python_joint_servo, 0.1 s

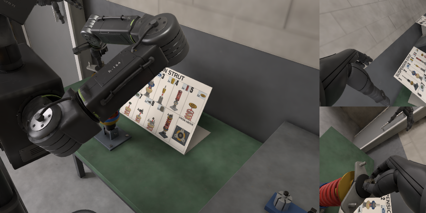R joints 120 13 -97 118 81 -47 38, 357 141 369, 22 3 -97, 23 97 8, 3, tips 18 28 104, 14 51 105, 5 37 53, -8 36 47, -18 35 43. L joints 127 107 -96 101 133 -65 -34, 400 451 461, 41 -43 -81, -71 41 -57, 81, tips 13 10 103, 18 -89 104, 3 -90 105, -11 -90 102, -24 -88 86. Torso joints 680. Base. Camera -37 -694 835, 51 63 -59, 78 -63 0
right.servo_j([2.090, 0.222, -1.686, 2.068, 1.407, -0.817, 0.670])
right.gripper.move(0.003)
right.move_thumb(0.018, 0.028, 0.104)
right.move_index(0.014, 0.051, 0.105)
right.move_middle(0.005, 0.037, 0.053)
right.move_ring(-0.008, 0.036, 0.047)
right.move_little(-0.018, 0.035, 0.043)
left.servo_j([2.219, 1.870, -1.675, 1.755, 2.321, -1.140, -0.595])
left.gripper.move(0.081)
left.move_thumb(0.013, 0.010, 0.103)
left.move_index(0.018, -0.089, 0.104)
left.move_middle(0.003, -0.090, 0.105)
left.move_ring(-0.011, -0.090, 0.102)
left.move_little(-0.024, -0.088, 0.086)
torso.move(0.680)
base.move(0.000, 0.000, 0.000)

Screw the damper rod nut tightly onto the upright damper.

right.servo_j([2.155, 0.143, -1.700, 2.080, 1.292, -0.983, 1.059])
right.gripper.move(0.000)
right.move_thumb(0.014, 0.038, 0.100)
right.move_index(0.015, 0.039, 0.100)
right.move_ring(-0.009, 0.035, 0.047)
left.servo_j([2.218, 1.867, -1.676, 1.753, 2.321, -1.138, -0.594])
